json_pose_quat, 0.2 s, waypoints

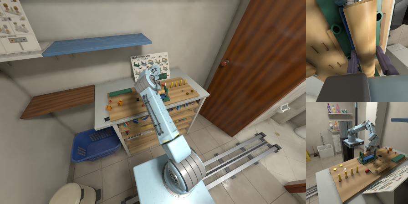R 680 -117 940, -18 -1 -98, -98 -1 18, 39. Base. Camera 16 156 1542, 65 -25 -72, -35 -94 0
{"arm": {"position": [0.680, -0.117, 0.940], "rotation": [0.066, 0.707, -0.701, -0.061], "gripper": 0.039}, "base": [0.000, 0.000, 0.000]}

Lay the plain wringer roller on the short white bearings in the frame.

{"arm": {"position": [0.680, -0.117, 0.935], "rotation": [0.064, 0.708, -0.701, -0.067], "gripper": 0.000}}
